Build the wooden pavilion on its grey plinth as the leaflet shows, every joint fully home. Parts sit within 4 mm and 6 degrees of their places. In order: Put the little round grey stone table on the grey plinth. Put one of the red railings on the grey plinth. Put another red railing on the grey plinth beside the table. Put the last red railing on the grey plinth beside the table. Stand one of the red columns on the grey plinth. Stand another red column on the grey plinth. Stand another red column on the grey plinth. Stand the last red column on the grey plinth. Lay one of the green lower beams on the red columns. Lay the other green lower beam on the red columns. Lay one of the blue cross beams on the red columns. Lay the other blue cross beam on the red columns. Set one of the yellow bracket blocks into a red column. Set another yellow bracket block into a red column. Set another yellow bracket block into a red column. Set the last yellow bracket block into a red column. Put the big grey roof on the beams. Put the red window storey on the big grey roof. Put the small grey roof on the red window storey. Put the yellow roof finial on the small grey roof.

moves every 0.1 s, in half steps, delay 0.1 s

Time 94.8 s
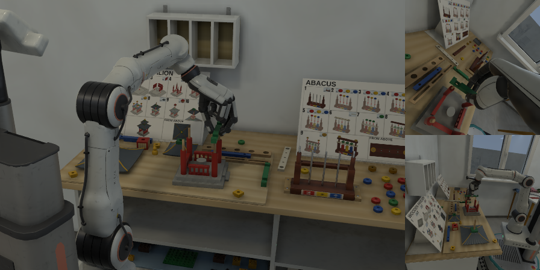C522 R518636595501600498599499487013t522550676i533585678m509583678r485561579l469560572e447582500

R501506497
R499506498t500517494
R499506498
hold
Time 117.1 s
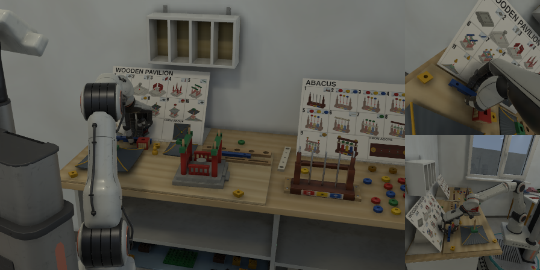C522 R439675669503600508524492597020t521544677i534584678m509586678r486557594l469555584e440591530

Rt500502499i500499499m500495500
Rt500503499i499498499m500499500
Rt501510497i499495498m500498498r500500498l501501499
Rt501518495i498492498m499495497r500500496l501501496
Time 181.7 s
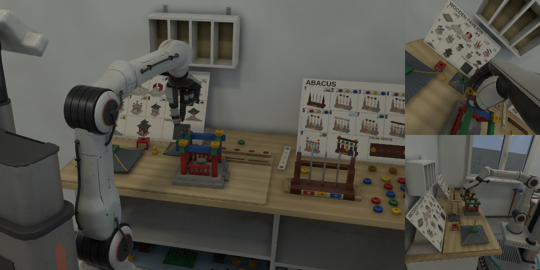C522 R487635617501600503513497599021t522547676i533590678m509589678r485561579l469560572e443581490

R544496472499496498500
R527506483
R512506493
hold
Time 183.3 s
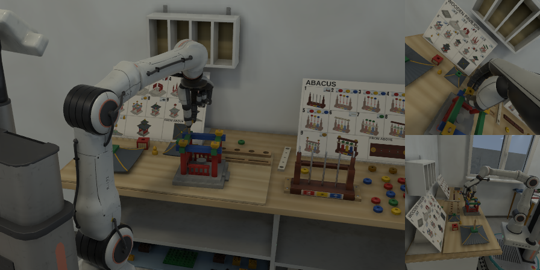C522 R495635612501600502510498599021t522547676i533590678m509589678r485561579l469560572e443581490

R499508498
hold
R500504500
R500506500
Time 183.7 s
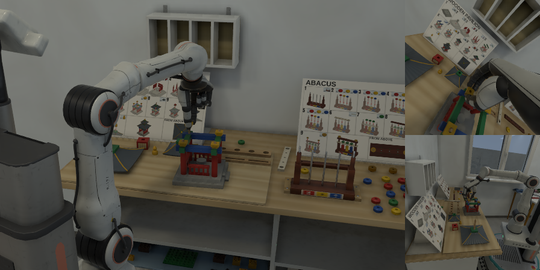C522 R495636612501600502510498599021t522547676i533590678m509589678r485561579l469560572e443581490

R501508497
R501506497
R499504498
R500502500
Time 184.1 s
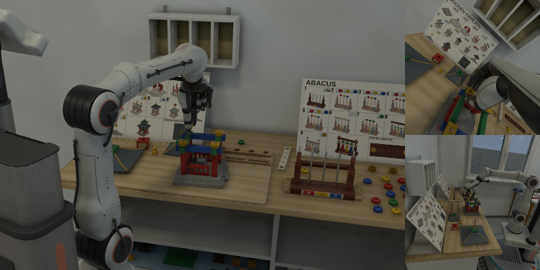C522 R495638612501600502510498599021t522547676i533590678m509589678r485561579l469560572e443581490

hold
hold
hold
R501502497
R500506500
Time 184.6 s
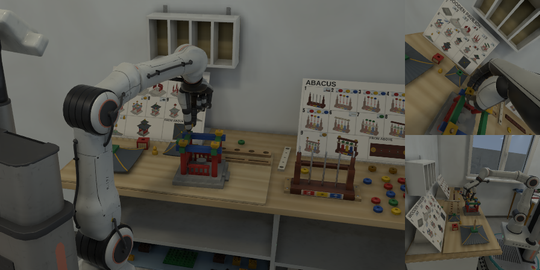C522 R495638612501600502510498599021t522547676i533590678m509589678r485561579l469560572e443581490

R500512500
R499514498
R501510497t500510498i500494498
R501506497t500508498i500495498m499495498
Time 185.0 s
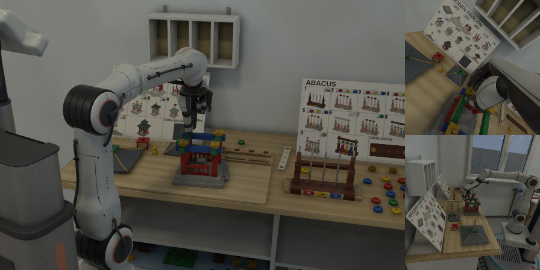C522 R495641612501600502510498599021t522547676i533590678m509589678r485561579l469560572e443581490

Rt500503499i500499499m500498499
R500502500t501500499i499501500m500501500
Rt501499500i499502501m500502500
Rt500499500i500503501m500502500
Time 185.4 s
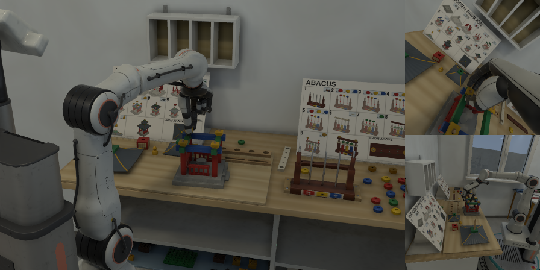C522 R495642612501600502510498599024t521545676i533591678m509589678r485561579l469560572e443581490

Rt500498500i500503500m500503500
Rt500494500i500505500m500505500r500499502l500499502
Rt500494500i500503500l500500504
Rt500495500r500497509l500498505
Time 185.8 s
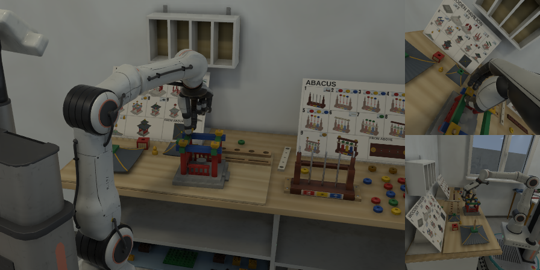C522 R495642612501600502510498599032t521541676i533595678m509594678r485560580l468559573e443581490

R496494498r500498506l502497508
R487484501
R470478505t500495500i500504500m500505500r501498505l501500504
R446478508500502500500t500489500i500510500m500510500l500500503
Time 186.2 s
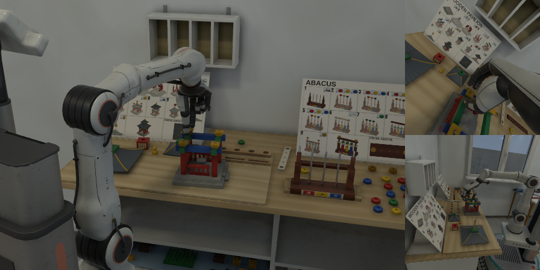C522 R493640613501600502510498599037t521538676i533596678m509595678r485558587l470556581e443581489

R425482512498504501500t500486500i500513500m500513500r500499504
R411488516m500510500r500500502
R405492517500504500500r500501502l501499501
R400492518500504500500r500501502
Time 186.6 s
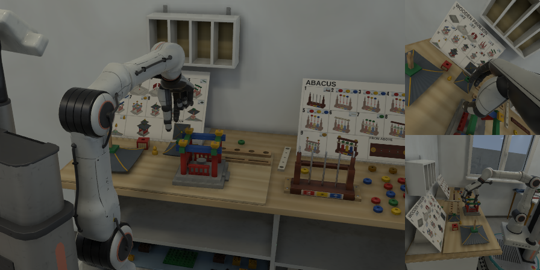C522 R479637615501600501512499599062t521525676i533608678m509608678r486556592l469556584e441581486

R400490518
R403492519498502501500
R402492517499504503500
R402492517499504503500
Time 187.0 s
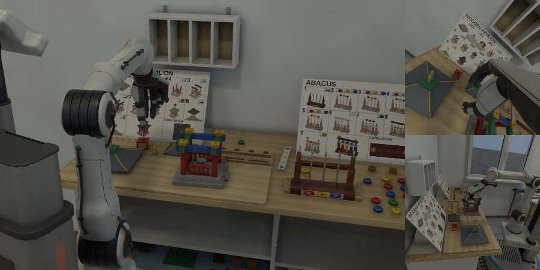C522 R455635620502600500515499599065t521523676i533610678m509610678r486557594l470555584e442581484

R402492517
R406494516499502503500
R415496516499504503500
R428502513
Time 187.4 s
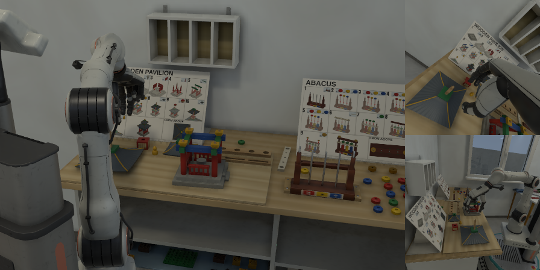C522 R437634623501600500518500598065t521523676i533610678m509610678r486557594l470555584e443581488

R449506509
R467510504501500502500
R484508501
R494504499
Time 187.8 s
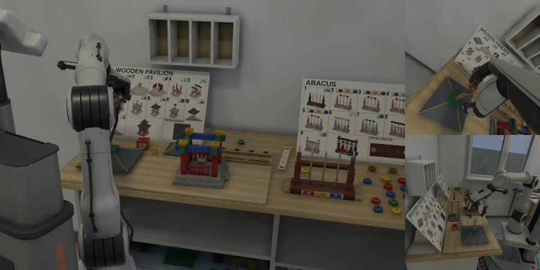C522 R424636626501600500520500598065t521523676i533610678m509610678r486557594l470555584e442581492

hold
hold
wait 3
R503498498
hold
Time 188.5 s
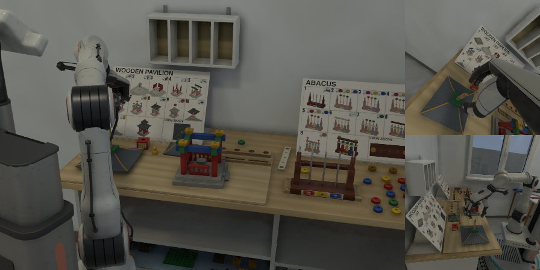C522 R423636626501600500519500598065t521523676i533610678m509610678r486557594l470555584e442581492

hold
hold
R502508499
R502518499
R501532497
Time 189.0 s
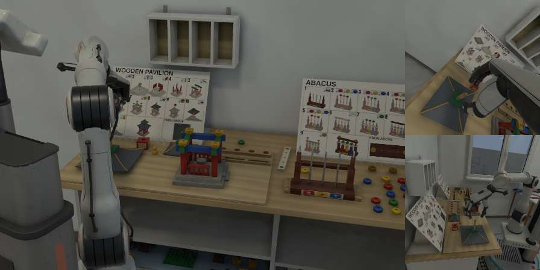C522 R424637626501600500519500598065t521523676i533610678m509610678r486557594l470555584e442581492

R501546497
R502562499500500500500
R502572499
R502576499
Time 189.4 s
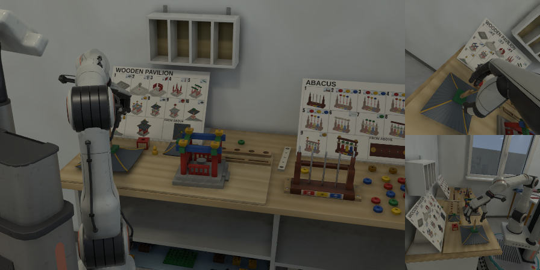C522 R424649626501600499519501598065t521523676i533610678m509610678r486557594l470555584e442581492

R502572499
R502556499
R502540496t500503500i500497500m500498500
R502522496t500505500i500494500m500495500
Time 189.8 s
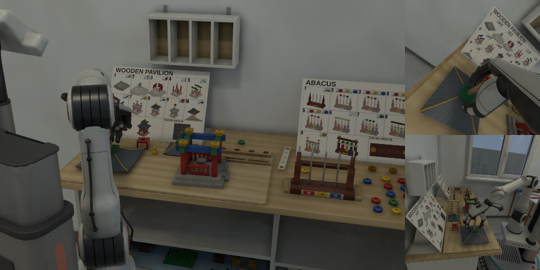C522 R424663626501600499519501598065t521523676i533610678m509610678r486557594l470555584e442581493

R502510499t500505500
Rt500504500i500494499m500495500
Rt500504500i500494500m500495500
hold
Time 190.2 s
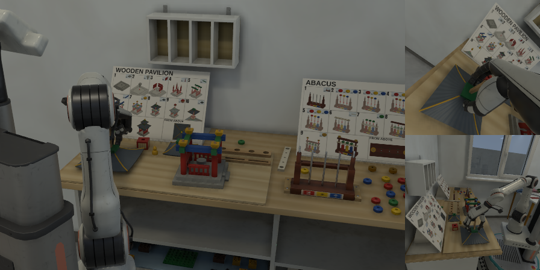C522 R424665626501600499519500598053t521528676i533602678m509604678r486557594l470555584e442581493

Rt500503500i500501500m500495500
Rt500503500m500495500
Rt500503500m500501500
R501498497t500499500m500501500
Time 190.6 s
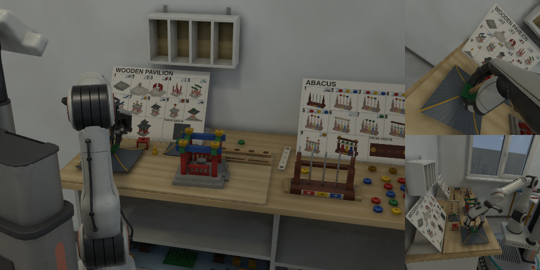C522 R424665626501600500519500598049t522532677i533603678m509601678r486557594l470555584e442581493

Rt500507499i500495500m500495499r500500498l500500499
R501496497t501516497i499491499m500489497r500500496l501500496
Rt502524495i499487498m500486496r500500496
R501496497t502523494r500500496l501501496
Rt502525494i499488497m499486496r500500496l501501496
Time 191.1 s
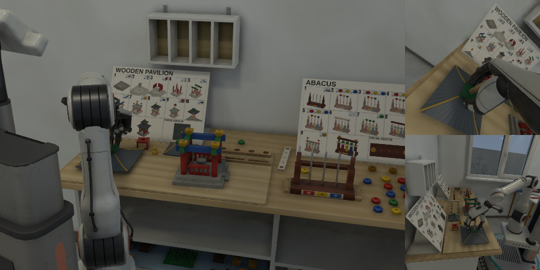C522 R424665626501600500519500598045t522534676i533600678m509600678r486557590l470555581e442581493

Rr500500496
Rr500501496l500501497
R502492499r499501496l500501497
R502478499
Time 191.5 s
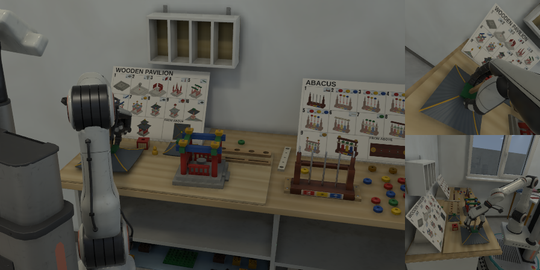C522 R424665625501600500519500598044t522534676i534600678m509600678r487557586l470557577e442581493

R503460498r499501496l500501497
R508440495
R516422495
R527408490r500502498l500501498
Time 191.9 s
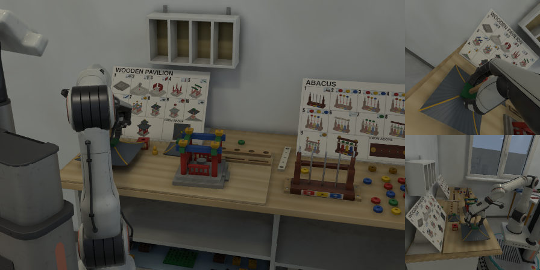C522 R425656625501600500519500598044t522534676i533599678m509599678r486558581l469558573e442581492

R540408484
R555416479
R569424475r499502499
R577436473
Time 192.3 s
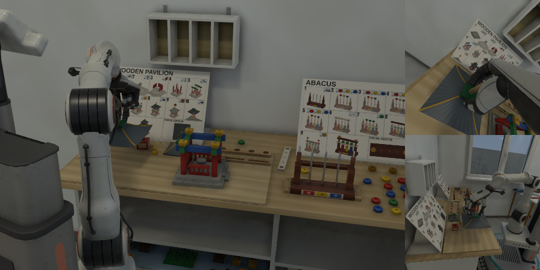C522 R434638622500600500519500598044t522534676i533599678m509599678r486560579l469559572e443581487

R585444470499498498500
R591454469
R595462466
R593470467
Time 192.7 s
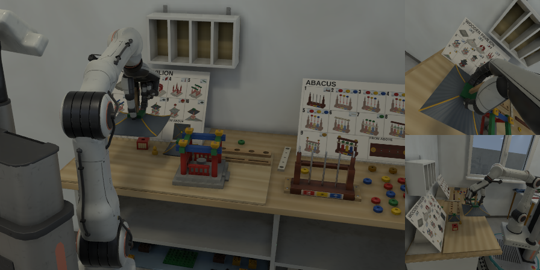C522 R453627616500600500518500598044t522534676i533599678m509599678r485561579l469559572e442581482

R597476467
R596480468
R598482464499500498500
R598484464499498498500
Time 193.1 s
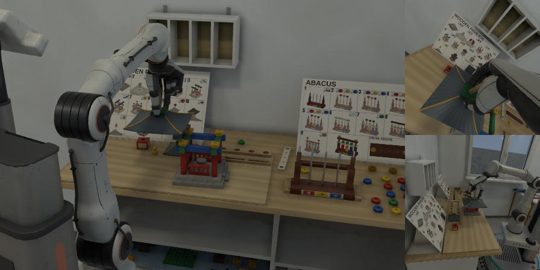C522 R471623610500600500518500598044t522534676i533599678m509599678r485561579l469559572e440582480

R596486465
R597490467
R591496469
R577504473
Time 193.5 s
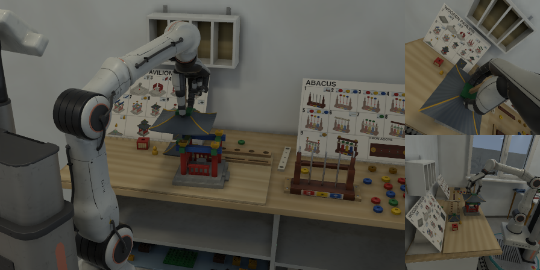C522 R494621602500600500517500599044t522534676i533599678m509599678r485561579l469559572e439581484

R562508478499500498500
R540514484
R521514492
R507510496
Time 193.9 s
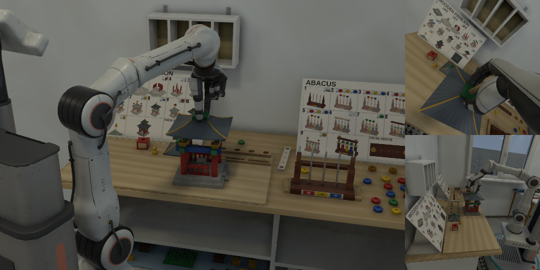C522 R505623598500600500517500599044t522534676i533599678m509599678r485561579l469559572e441581487

hold
hold
hold
hold
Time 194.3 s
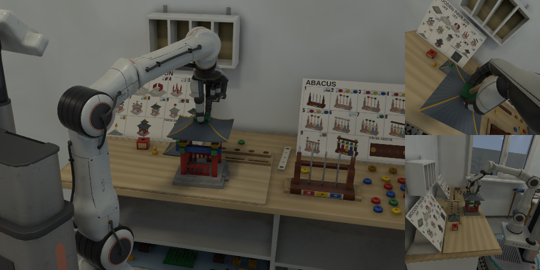C522 R506624597501600499517500599044t522534676i533599678m509599678r485561579l469559572e441581487

hold
Rt501525494
R497496499
hold
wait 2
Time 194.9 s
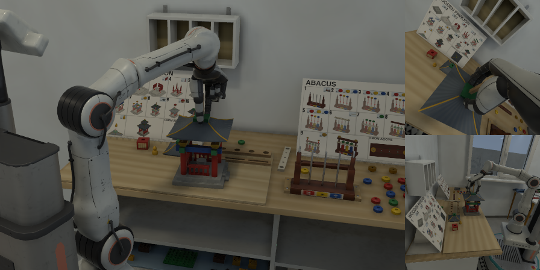C522 R506624598501600499517500599044t522534677i533599678m509599678r485561579l469559572e440581487

R500502500
R500504500500498500500
R499504498
R499504498
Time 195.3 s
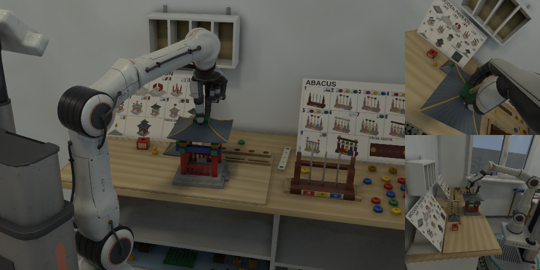C522 R506625598501600499516501599044t522534677i533599678m509599678r485561579l469559572e441581487

R499504498
R499504498
R499504498
R499504498
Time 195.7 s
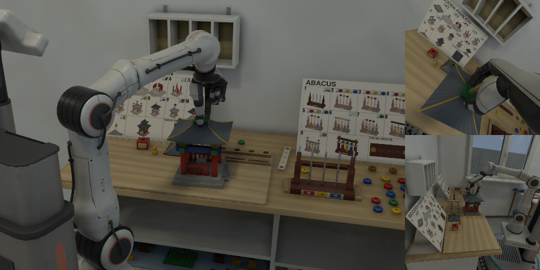C522 R505627598501600499516501599044t522534677i533599678m509599678r485561579l469559572e440581487

hold
hold
hold
R501500497t500513497i499494499m500493498
R501502497t500499500i500499500m500499500
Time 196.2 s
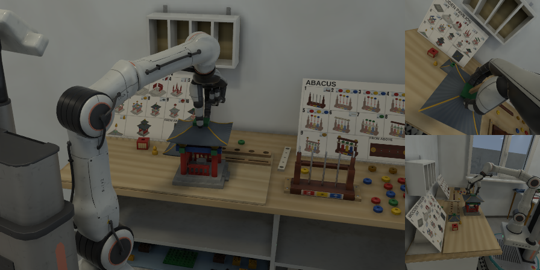C522 R505628598501600499516501599044t522534677i533599678m509599678r485561579l469559572e440581487

Ri500501500m500501500
Rt500499500i500502500m500502500
Rt500499500i500503500m500503500
Rt500498500i500503500m500503500
Rt500492500i500507500m500507500r500498505l501498505
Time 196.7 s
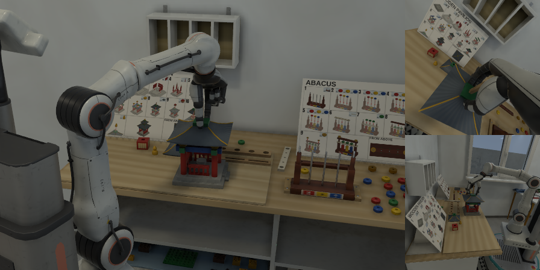C522 R505628597501600499516500599050t522531677i533602678m509602678r485561579l469559572e440581486

Rt500493500i500505500l500498504
Rt500495500r500498510l501497508
Rt500499500r500499507l501499505
R500494500
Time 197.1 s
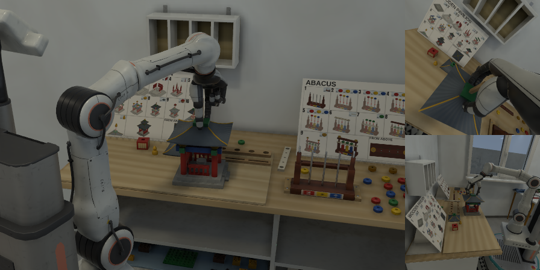C522 R505628597501600499516501599063t521524677i533608678m509609678r485558587l469556578e440581486

R498478501r500500503l501500502
R495460503r500500503l500500502
R486446511l500500502
R475446525t500502500i500499500m500498499r500499503l501500503
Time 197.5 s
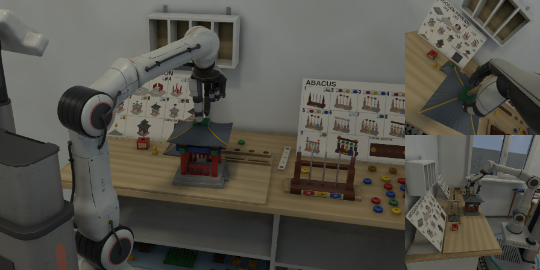C522 R505623598501600499516500599063t521524677i533608678m509609678r486558592l469556582e441581487

R460458542500498500500t500508499i500496499m500495498r500499500l501500501
R449478554t500502500i500499500m500498500r500499501l501499502
R436498564500498500500t500509499i500496500m500496500r500500498l500500499
R430516570501496502500t500498501i500501501m500501501r500500501l500500501
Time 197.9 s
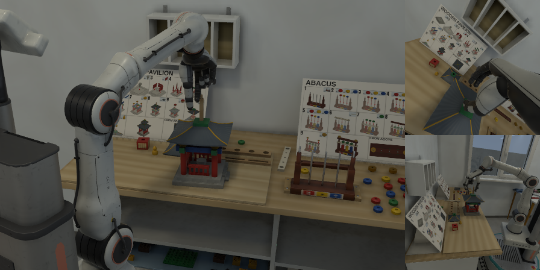C522 R497615606501600499515501599055t521529676i533605678m509605677r486557593l470556584e443581491

R433528570t500498500
R434536568
R432542569503498501500
R435544565t500499500
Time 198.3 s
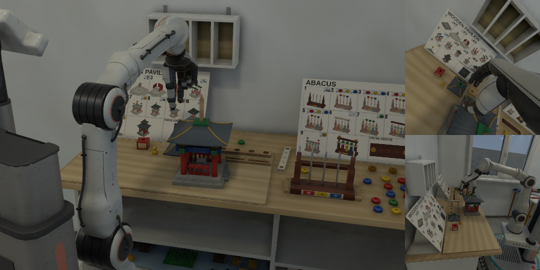C522 R481622623501600498514502599057t521528676i533606679m509606678r486557594l469556584e445581497

R436550564503498501500
R440550562503498501500
R441554561504496502500
R441560561
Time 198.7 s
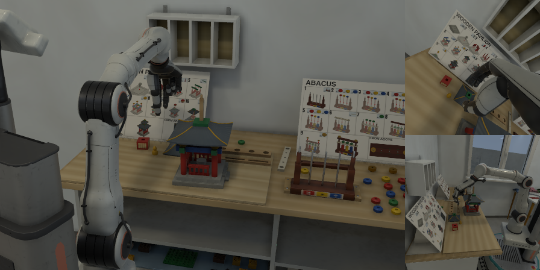C522 R467632638501600498512502599058t521527676i533606679m509606678r486557594l469556584e446582505

R445564556503498501500
R448568552
R456572547
R464574537
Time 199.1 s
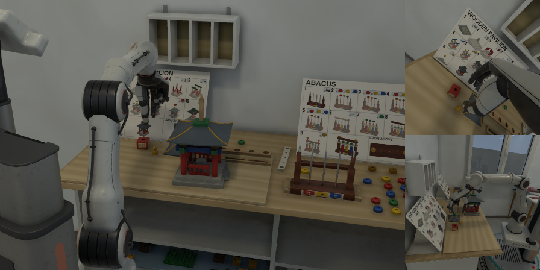C522 R455647650501600498510501599058t521527676i533606679m509606678r486557594l469556584e445585514

R475570525504498502500
R485558514
R496542505
R500524500
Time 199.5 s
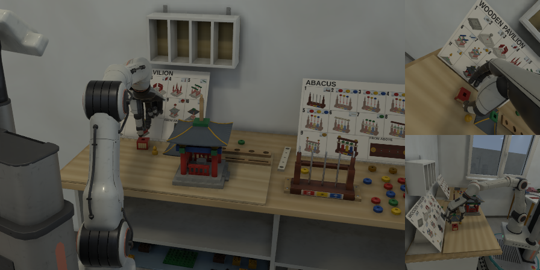C522 R450661656501600499509501600058t521527676i533606679m509606678r486557594l469556584e445586520

R501510497
hold
R502498496500500500500
hold
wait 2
